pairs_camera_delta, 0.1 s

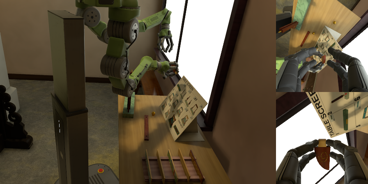R 255 -148 1528, 81 11 58, -55 51 67, 16, tips 18 -15 146, 18 17 146, -18 27 147, -18 -24 147. L 198 -300 1607, 1 100 8, 83 -5 55, 27, tips 19 21 146, 18 -22 147, -18 -22 147, -18 21 146. Base. Camera 842, 8 -90 -43

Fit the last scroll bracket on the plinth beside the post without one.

R: position x=-32 y=-24 z=+40 rotation rx=+3.2 ry=+0.8 rz=-4.6 grip=-15 thumb thumb_x=+0 thumb_y=+12 thumb_z=-6 index index_x=+0 index_y=-18 index_z=-7 middle middle_x=+0 middle_y=-23 middle_z=-7 ring ring_x=+0 ring_y=+23 ring_z=-8 | L: position x=-1 y=+0 z=+0 grip=+1 thumb thumb_x=+0 thumb_y=+0 thumb_z=+0 index index_x=+0 index_y=+0 index_z=+0 middle middle_x=+0 middle_y=+0 middle_z=+0 ring ring_x=+0 ring_y=+0 ring_z=+0 | base forward=+0 left=+0 turn_left=+0.0
